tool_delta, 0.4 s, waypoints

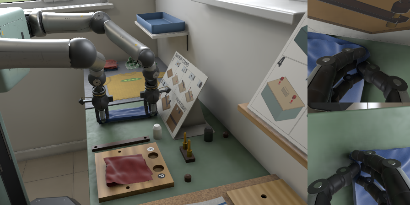R -280 635 1176, -6 98 21, -22 -22 95, 0, tips 0 -8 142, 23 -1 144, 0 9 146, -23 -3 145. L -46 638 1223, -5 98 20, 23 20 -95, 0, tips 0 8 144, 23 1 144, 0 -9 147, -23 2 146. Base. Camera 662, -2 43 90, 100 6 0

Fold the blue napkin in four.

R500498499500500500551t500471503i500537503m500524501r500538502 L501499498500500500550t500530501i500463502m500478499r500468501 B500500500
